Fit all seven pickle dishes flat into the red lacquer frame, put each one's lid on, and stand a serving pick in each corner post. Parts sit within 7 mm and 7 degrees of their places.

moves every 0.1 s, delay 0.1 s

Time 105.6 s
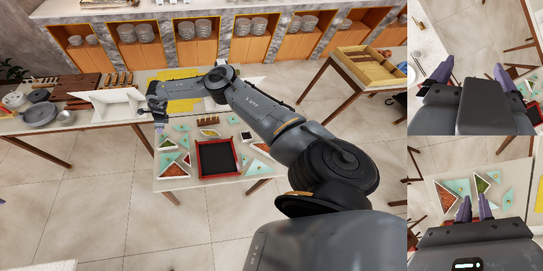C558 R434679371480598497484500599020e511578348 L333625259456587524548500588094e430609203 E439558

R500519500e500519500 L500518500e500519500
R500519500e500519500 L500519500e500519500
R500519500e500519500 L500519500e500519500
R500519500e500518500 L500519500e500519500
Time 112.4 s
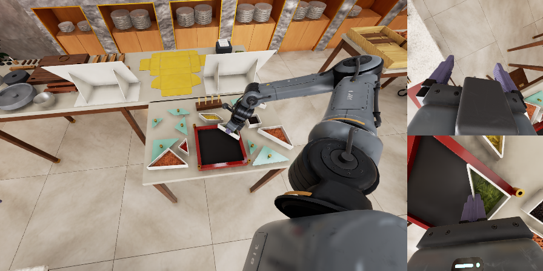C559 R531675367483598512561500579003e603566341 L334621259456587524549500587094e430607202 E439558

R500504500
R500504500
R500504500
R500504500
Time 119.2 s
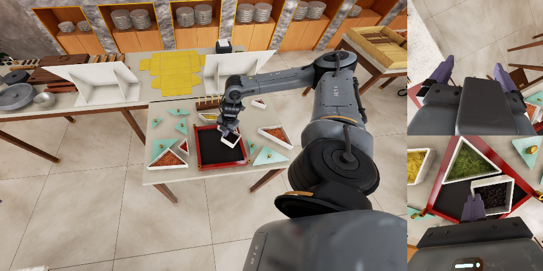C559 R526668358500600500579500438003e591567349 L334621259456587524549500587094e430607202 E439558

hold
R500500501
hold
hold
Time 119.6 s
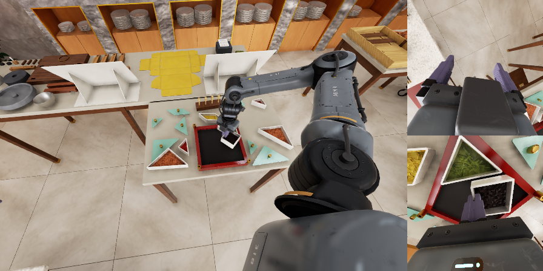C559 R526669358500600500579500438003e591567349 L334621259456587524549500587094e430607202 E439558

hold
R500500500
R500502500
R500504501
R500505501
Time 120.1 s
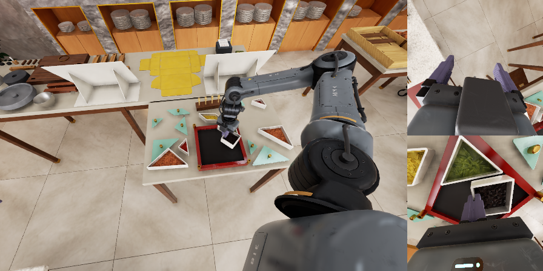C559 R526670358500600500579500438003e591567349 L334621259456587524549500587094e430607202 E439558

R500505500
R500505499
R501505500
R501504500
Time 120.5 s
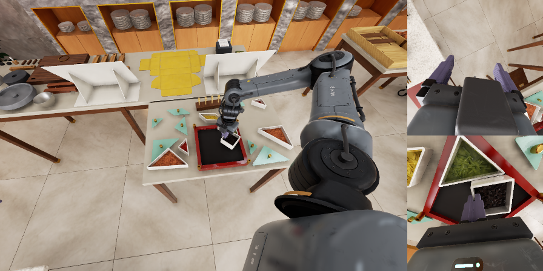C559 R526672358500600500579500438003e590568349 L334621259456587524549500587094e430607202 E439558

R500504500
R499505501
R500505501
R500505500
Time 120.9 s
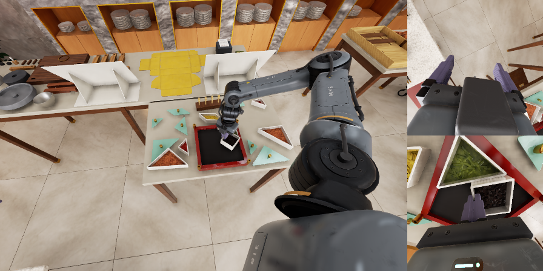C559 R526675358500600500579500438003e589568350 L334621259456587524549500587094e430607202 E439558

R500505500
R500505500
R500504500
R500504500
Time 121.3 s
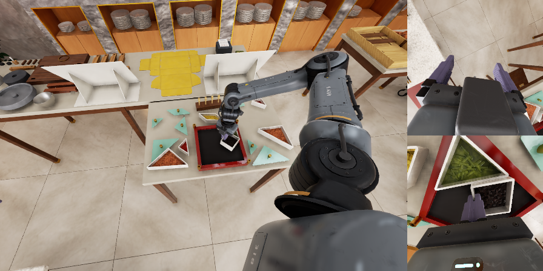C559 R526677358500600500579500438003e588569350 L334621259456587524549500587094e430607202 E439558

R500505500
R500505500
R501504500
R501502500
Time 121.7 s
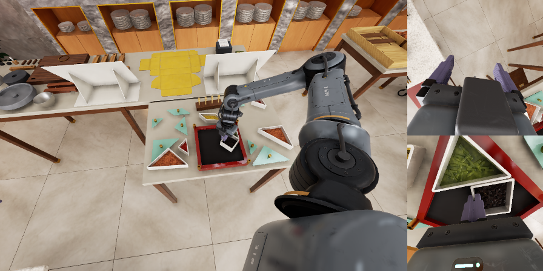C559 R526680358500600500579500438003e587569350 L334621259456587524549500587094e430607202 E439558

R500501500
hold
hold
R500500500
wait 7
R500500500500500500512
hold
hold
hold
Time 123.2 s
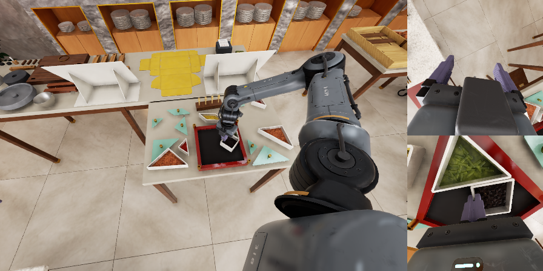C559 R526680358500600500579500438003e587569351 L334621259456587524549500587094e430607202 E439558

hold
hold
R500499500
R500494500
R500486500500500500505
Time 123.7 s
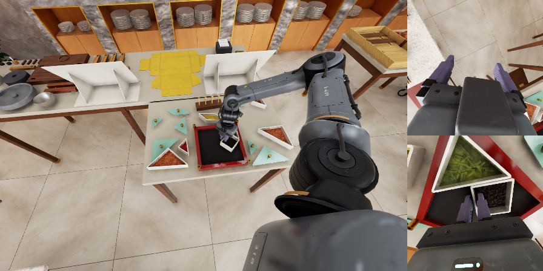C559 R526679358500600500579500438015e587569351 L334621259456587524549500587094e430607202 E439558

R500477501
R499472504500503500500
R493480514500511500500
R486492526500521500500
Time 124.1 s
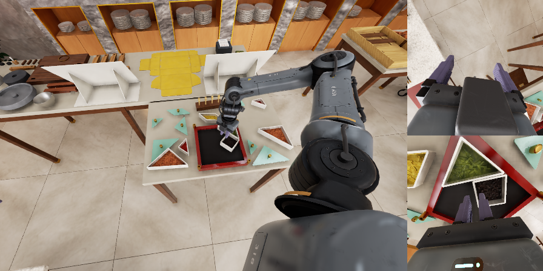C559 R525669361500600500574500433020e590567349 L334621259457587524549500587094e430607202 E439558

R478498541500532500500
R474499551500539500500
R473500554500541499500
R475501549500538499500
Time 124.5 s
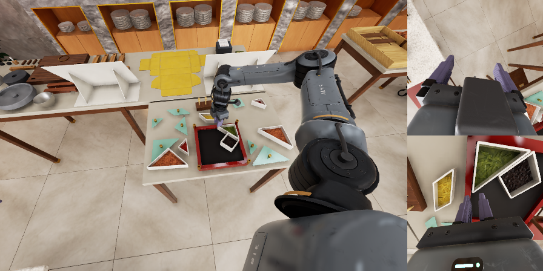C559 R516668379500600500535500406020e580569353 L334621259456587524549500587094e430607202 E439558

R481505535501528500500
R490510520501517500500
R497517509e486502502
R499520503e492503500
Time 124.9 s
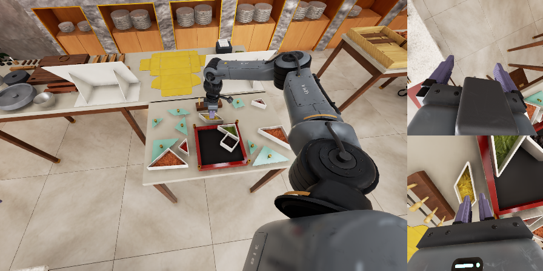C559 R509673392500600500499500400020e564572356 L334621259456587524549500587094e430607202 E439558

R499515500500500501500
R501510499
R501504500
hold
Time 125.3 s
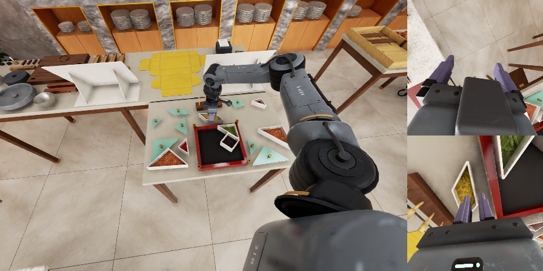C559 R509677392500600500498500400020e563573357 L334621259456587524549500587094e430607202 E439558

hold
R500503500
R500506500
R500512500
R500517500500500499480
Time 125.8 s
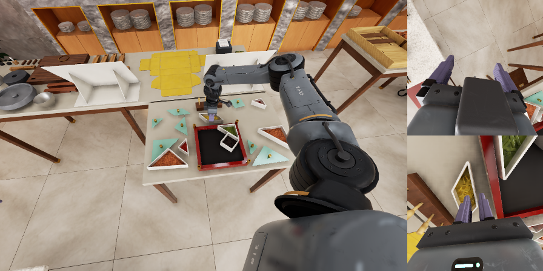C559 R509679392500600500498500400020e563574356 L334621259456587524549500587094e430607202 E439558

R500514500
R499509500
hold
hold
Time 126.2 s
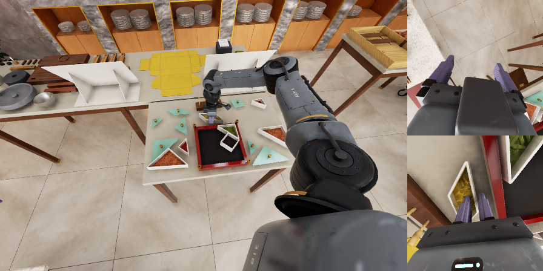C559 R509685393501600500498500400020e560576357 L334621259456587524549500587094e430607202 E439558

hold
hold
hold
hold
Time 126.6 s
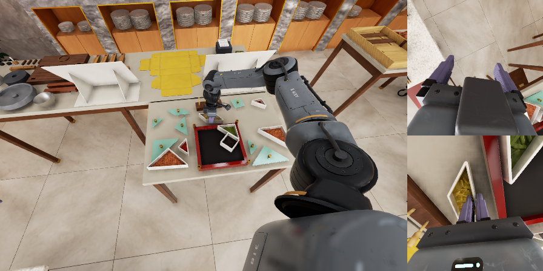C559 R509685392501600500498500400004e560577356 L334621259456587524549500587094e430607202 E439558

hold
R500493500
R500484499
R501468493501499501500
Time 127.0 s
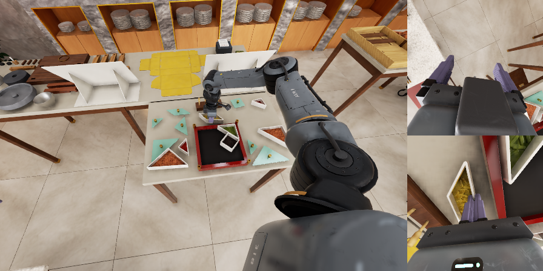C559 R509684392501600500498500400003e560576357 L334621259456587524549500587094e430607202 E439558

R501457482501497501500
R503462463500495500500
R503474447499493499500
R503489446499493499500
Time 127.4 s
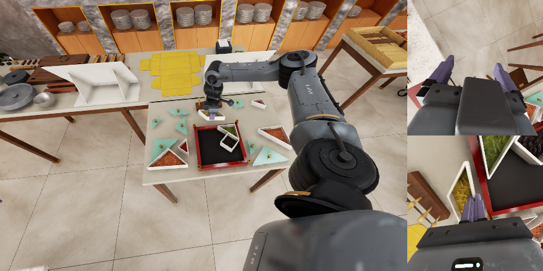C559 R509668384500600501503501400003e571570355 L334621259457587525549500587094e430607202 E439558

R502499456500494500500
R502506475500496500500
R501509490
R499508498
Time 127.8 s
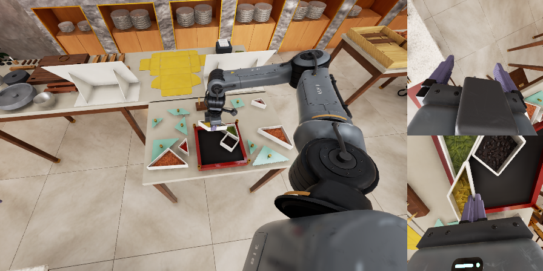C559 R510667365500600501511501401003e577570354 L334621259457587524549500587094e430607202 E439558

R499504500
R500502501
hold
hold
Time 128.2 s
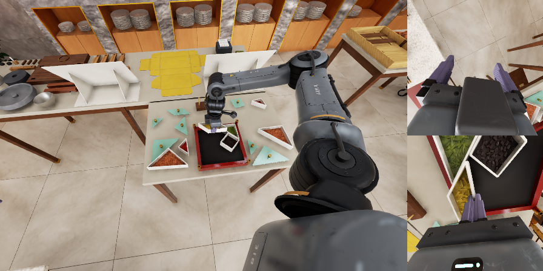C559 R510669365500600500512500401003e576570354 L334621259456587524549500587094e430607202 E439558

hold
R500500500
R500502500500499500500
R500504500
R500504500
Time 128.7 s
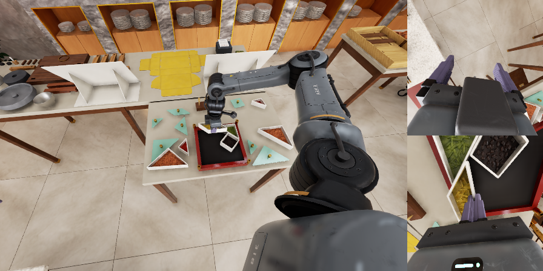C559 R510670365500600500512500401003e576570354 L334621259456587524549500587094e430607202 E439558

R500504500
R500505500
R500505500
R500505500
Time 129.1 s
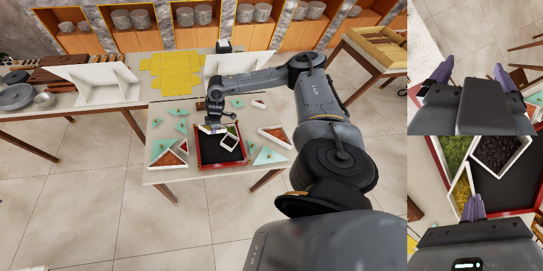C559 R510672365500600500512500401003e575571354 L334621259456587524549500587094e430607202 E439558

R500505500
R500505501
R501505501
R500505500
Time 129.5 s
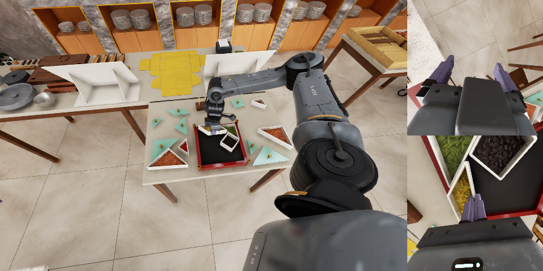C559 R510675365500600500512500401003e574572355 L334621259456587524549500587094e430607202 E439558

R500504500
R500504500
R500505500e497499501
R500505500e497498501
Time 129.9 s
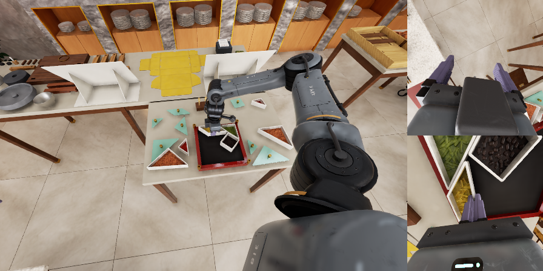C559 R510677364500600500512500401003e574572355 L334621259456587524549500587094e430607202 E439558

R499504501
R500505501
R501504500
R500502500
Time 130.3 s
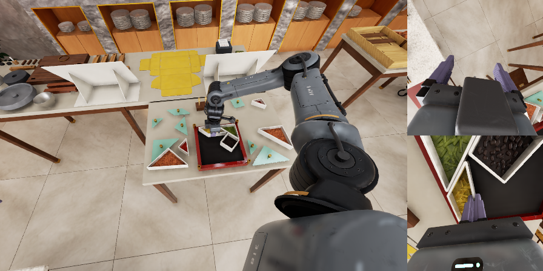C559 R510680365500600500512500401003e573572355 L334621259456587524549500587094e430607202 E439558

hold
hold
R500499500
hold
hold
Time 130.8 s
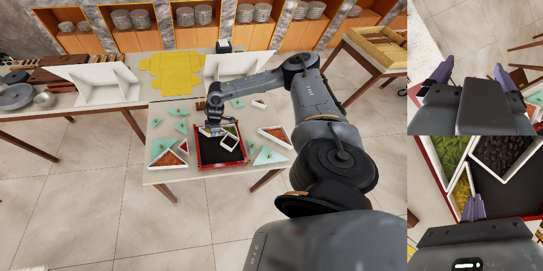C559 R511680365500600500512500401003e573572355 L334621259456587524549500587094e430607202 E439558

hold
R500500500500500500512
hold
hold
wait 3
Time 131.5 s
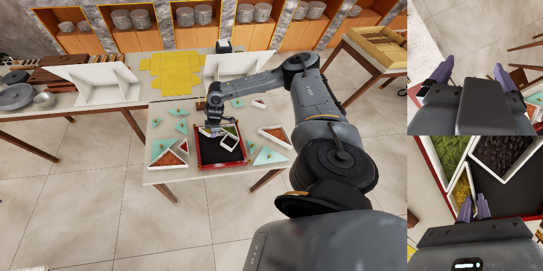C559 R511680365500600500512500401015e573572355 L334621259456587524549500587094e430607202 E439558

R500498500
R500492500
R501485502500499500505
R506477505500496499500
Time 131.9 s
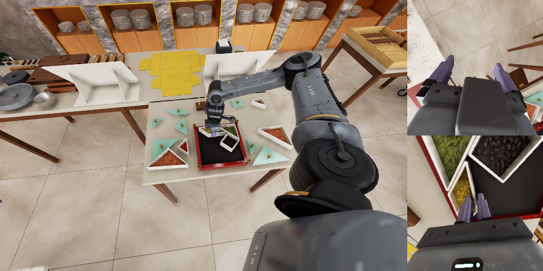C559 R511677365500600500513500401015e573572355 L334621259456587524549500587094e430607202 E439558

R516477512501491498500
R531486524501482496500
R544495533501475495500
R549499538502472495500
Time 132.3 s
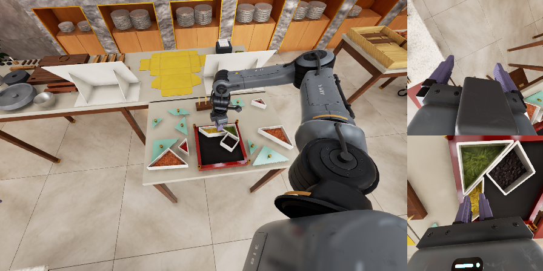C559 R523669374505600502537500407020e582569352 L334621259456587525549500587094e430607202 E439558

R551500539504471494500
R551500540504470494500
R550500541504469495500
R550500541505469496500
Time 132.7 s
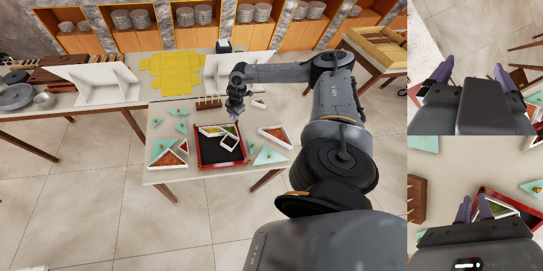C559 R543669390510599510570500429020e590567349 L334621259456587525549500587094e430607202 E439558

R550500541506470496500
R550500540507470497500e523497486 Le500500500
R549499541507469498500e522497486
R548499540507469499500e517496488
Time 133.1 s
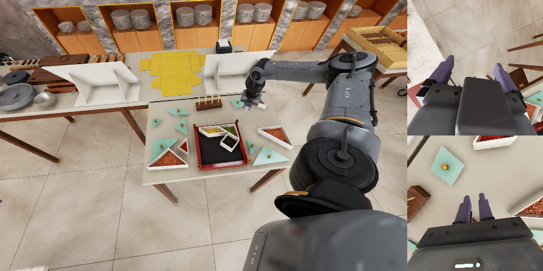C559 R565669408507597522594500467020e600565344 L334621259456587525549500587094e430607202 E439558

R548499540507470499500e512496492
R547499540507470500500e506497496
R542501537506472501500e498502502
R534504529505477501500
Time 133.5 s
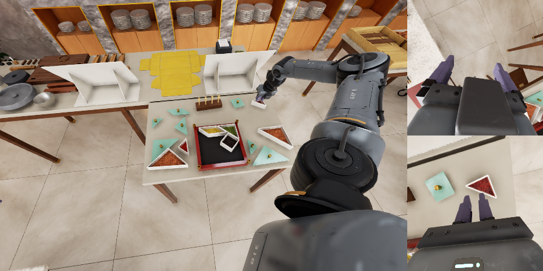C559 R586669425496594533599500512020e604564340 L334621259456587525549500587094e430607202 E439558

R521508520504484501500
R510513510502492500500
R502515503501497500500
R499512500
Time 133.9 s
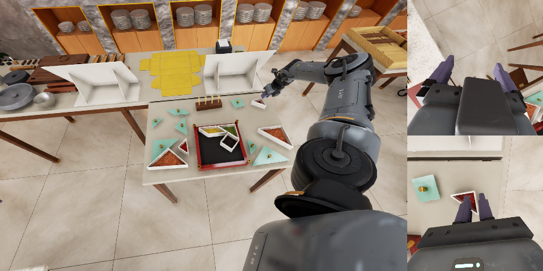C559 R595673433489593535595500531020e600566343 L334621259456587524549500587094e430607202 E439558

R500507499
hold
hold
R499503500
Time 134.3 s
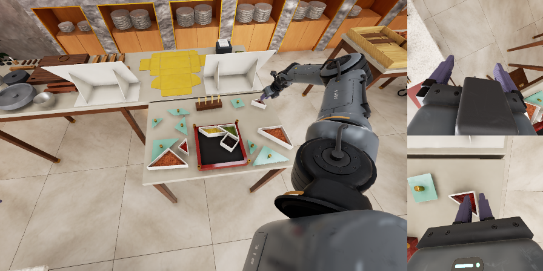C559 R595676432488593535595500532020e599567344 L334621259456587524549500587094e430607202 E439558

R499507500
R500514500
R500519501500500500480
R499516500
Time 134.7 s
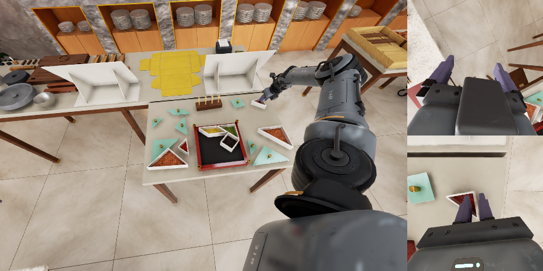C559 R595680432488593535595500532020e596569346 L334621259456587524549500587094e430607202 E439558

R499510499
hold
hold
hold
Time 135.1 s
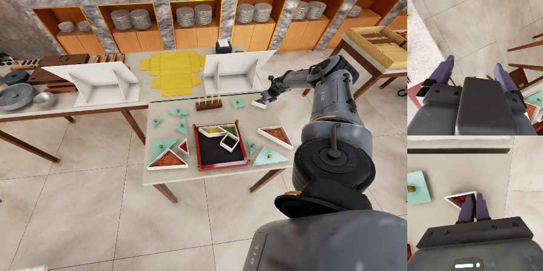C559 R594684432488593535595500532005e593571347 L334621259456587525549500587094e430607202 E439558

R499502500
hold
hold
hold
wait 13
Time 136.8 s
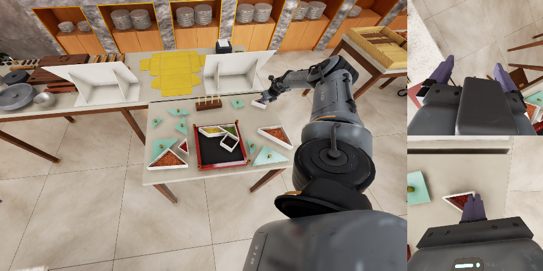C559 R594684433488593535595500532003e593571347 L334621259456587525549500587094e430607202 E439558

hold
Re497500502
hold
hold
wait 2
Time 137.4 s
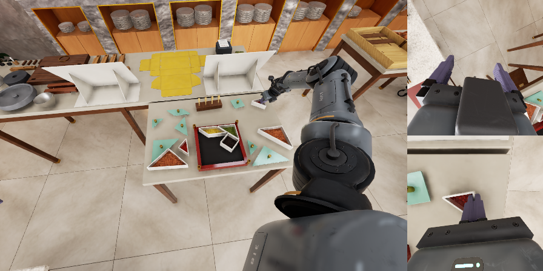C558 R597688433488593535595500532003e595575348 L338625257456587524548500588094e434612201 E439558

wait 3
Re501501500
Re501501500
Re500501501
Re498500501
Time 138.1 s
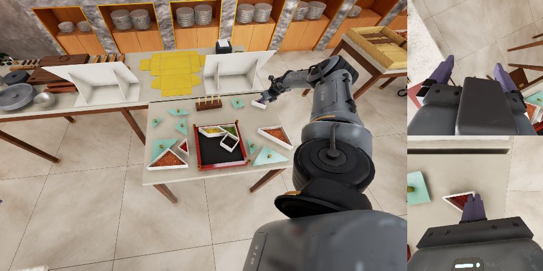C559 R594684433488593535595500532003e593571347 L334621259456587525549500587094e430607202 E439558

Re499500501
Re499500501
Re499500500
R499499499e501498499
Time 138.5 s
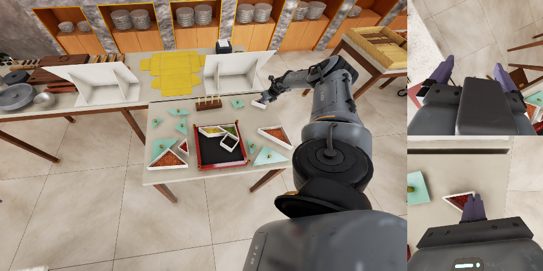C559 R594684433488593535595500532003e592571348 L334621259457587525549500587094e430607202 E439558

R499493499e505494498
R499480499500501500500e471469514 Le500499500
R496463498500503500500e454451521
R481449490500510501500
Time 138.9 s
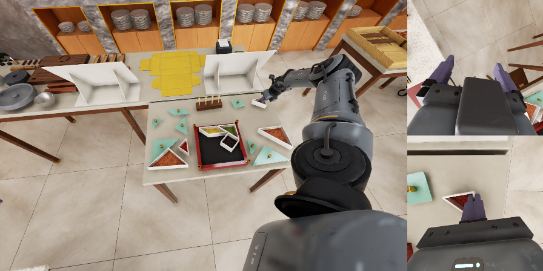C558 R598686433489593536595500531003e597573347 L338625257456587524548500588094e434611201 E439558

R452437478499521501500
R419436464498534502500
R383448447497547503500e381390520
R354467429496558503500
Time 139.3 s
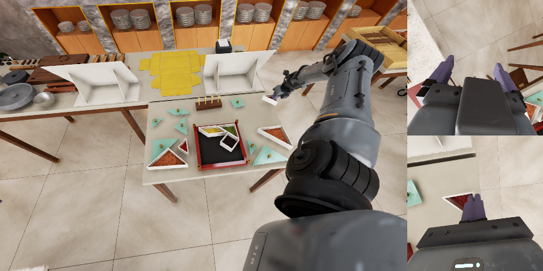C559 R610670430497591541599498513003e596556345 L334621259457587524549500587094e430607202 E439558

R337489411495566504500
R339507396494571502500e386452515
R363516391495570500500e408480512
R397513400497566498500e434499509
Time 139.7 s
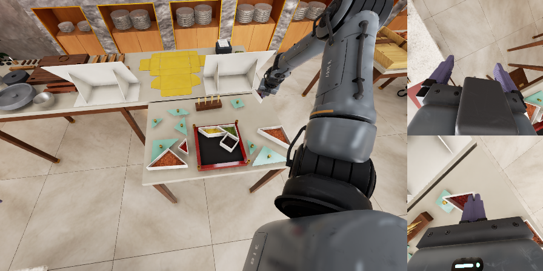C559 R579659417515592535589504454003e573532349 L334621259456587524549500587094e430607202 E439558

R427504418498560497500e456511508
R444499438499553498500e470513506
R452498450499547500500e478514505
R453499452499546500500e479511503
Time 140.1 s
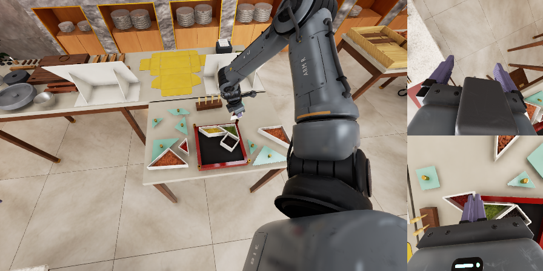C559 R542662380537593507516501401003e549536353 L334621259456587524549500587094e430607202 E439558

R452499453500546500500e481510502
R454500456500543500500
R462501464499536500500
R473505475499526500500
